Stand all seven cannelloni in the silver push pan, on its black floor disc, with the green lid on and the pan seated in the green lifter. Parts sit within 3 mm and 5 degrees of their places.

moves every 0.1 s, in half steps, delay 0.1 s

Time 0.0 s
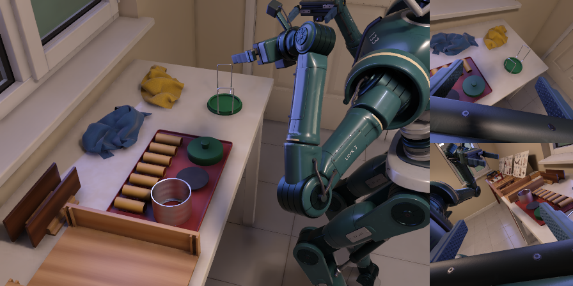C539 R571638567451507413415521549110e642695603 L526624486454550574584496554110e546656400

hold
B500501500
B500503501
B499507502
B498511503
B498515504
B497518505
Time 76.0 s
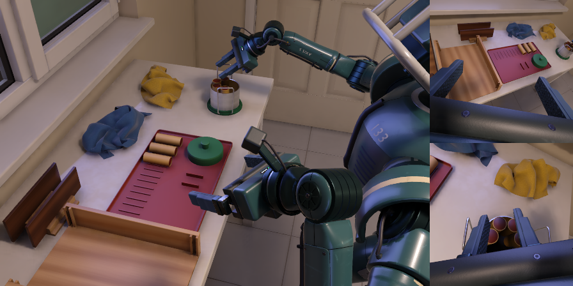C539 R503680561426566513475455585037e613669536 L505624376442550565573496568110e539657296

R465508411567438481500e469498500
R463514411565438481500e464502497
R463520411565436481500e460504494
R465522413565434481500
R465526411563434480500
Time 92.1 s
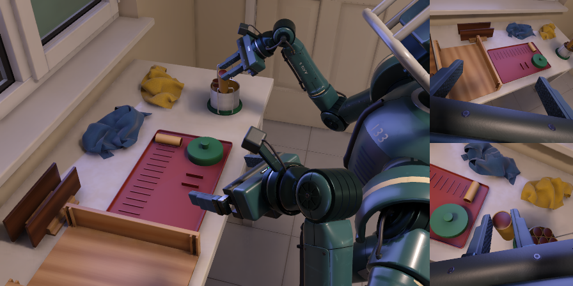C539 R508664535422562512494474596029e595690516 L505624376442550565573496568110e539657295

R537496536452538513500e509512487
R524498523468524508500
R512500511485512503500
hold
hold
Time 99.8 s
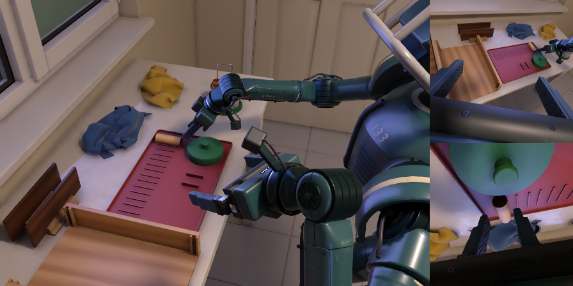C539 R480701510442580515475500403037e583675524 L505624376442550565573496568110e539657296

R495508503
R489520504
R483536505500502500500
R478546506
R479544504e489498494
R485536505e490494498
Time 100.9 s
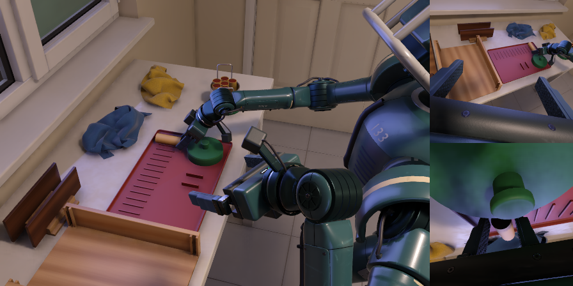C539 R474713512442580516474500404037e580676521 L505624376442550565573496568110e539657296

R500500500500500500483
hold
hold
hold
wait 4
R500490500
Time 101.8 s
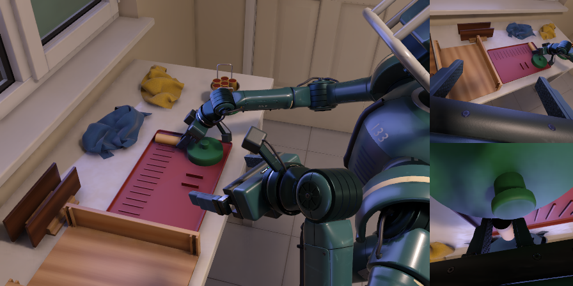C539 R474713512442580516474500404029e580676521 L505624376442550565573496568110e539657296

R500476500
R502456502498506502500
R505442505491514504500
R514430511478530510500
R523428519466546515500
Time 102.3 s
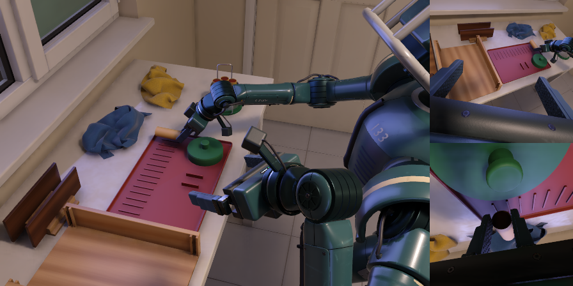C539 R475704512441579516467495406029e580673523 L505624376442550565573496568110e539657296

R529430520455560521500e525510507
R530430523448566524500e524516503
R532430525444568523500e522516502
R532430525444566523500e518514500
R532430525442566523500e513512497
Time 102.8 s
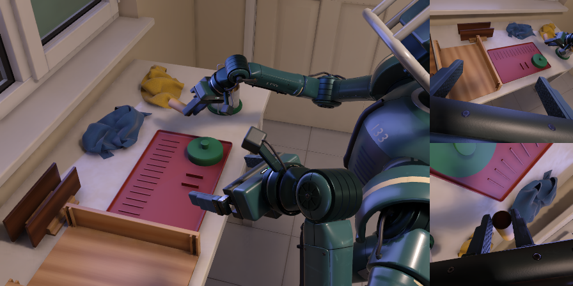C539 R482687517436575515432454442029e585676525 L505624376442550565573496568110e539657295

R532432523440566522500e507512493
R534434525440564522500e504514491
R536440526438562522500e502518488
R539456528438562522500e508524483
R543470531436562522500e513530478
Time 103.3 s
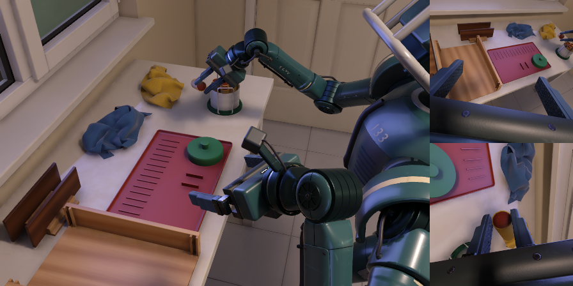C539 R492668525429569514435429527029e588681522 L505624376442550565573496568110e539657295

R548482534436560522500e515534475
R550492535434558521500e519536475
R550494537434558521500e529526488
R550494537432556521500
R550494535435552519500e520520484
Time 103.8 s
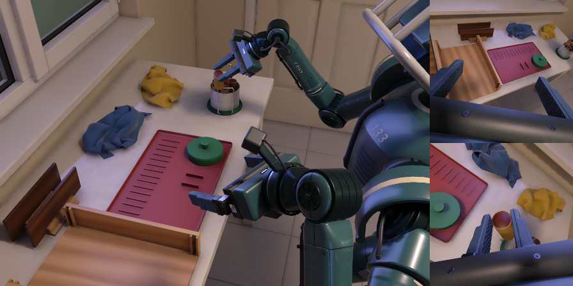C539 R505664535424563513479457588029e594689517 L505624376442550565573496568110e539656295

R545496530438548516500e520516490
R534494525451538512500e514510493
R521496517468524508500
R511500506485512503500
R504500503496504501500
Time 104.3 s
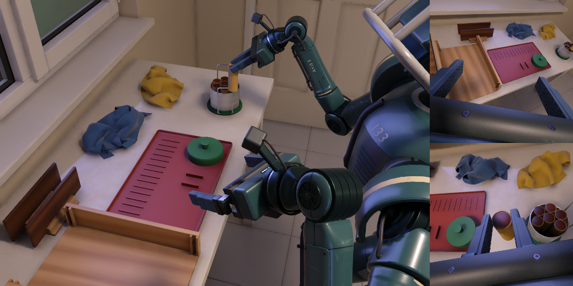C539 R514663541421560511513500599029e597692514 L505624376442550565573496568110e539657296

hold
hold
R499500514
R502500531
R502500558500500502500
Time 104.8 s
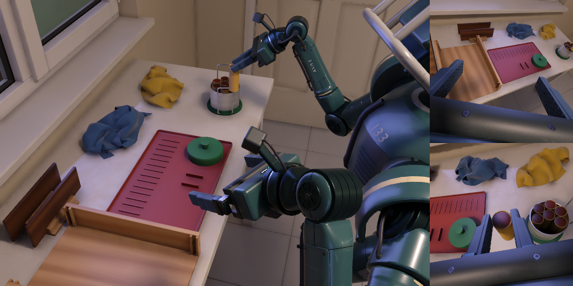C539 R514663542420560511514500599029e597692514 L505624376442550565573496568110e539657296

R504502578e501482523
R505508587e499480522
R505512583e502482521
R504524560
R503536537
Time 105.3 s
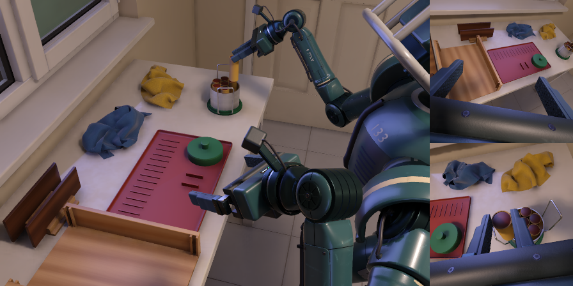C539 R515665563420559511514501599029e597687520 L505624376442550565573496568110e539657295

R501542515
R500540502
R500532500
R500524502
R498516502
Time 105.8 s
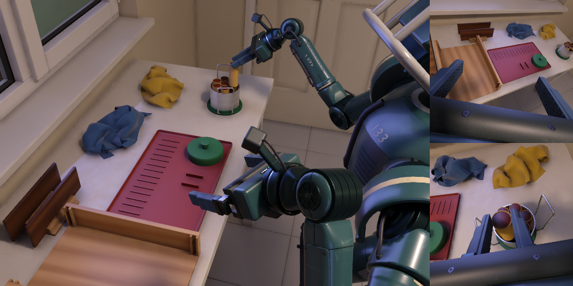C539 R515674566420559511514500599029e600690518 L505624376442550565573496568110e539657295

R496512501
R496512501
R498514502
R500522502e501512486
R502532500
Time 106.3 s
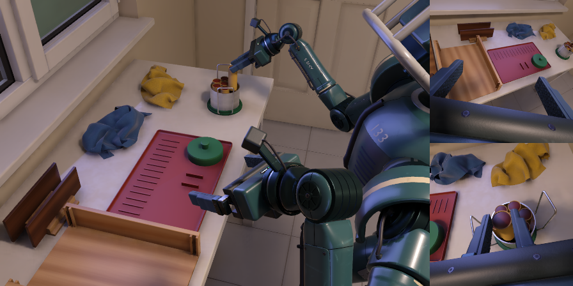C539 R514678566420559511514500599029e601691517 L505624376442550565573496568110e539656295

R502542500
R502546500
R502544500502500502500
R502538500
R500526500500500500500
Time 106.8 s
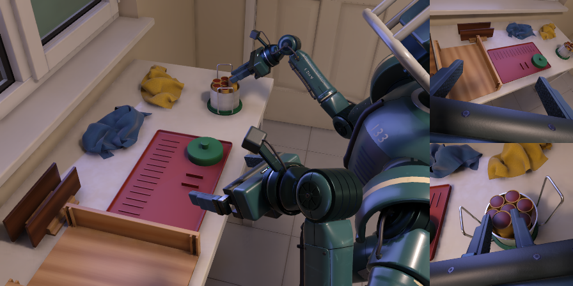C539 R514690567420558511514500599029e604695512 L505624376442550565573496568110e539657295

R500516500
hold
hold
hold
hold
R500498500500500500510
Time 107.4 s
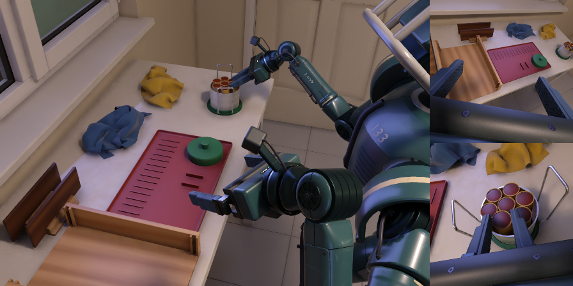C539 R514693567420559511514500599029e604696512 L505624376442550565573496568110e539657295

R500500500500500500508
hold
hold
R500498500
R500490500
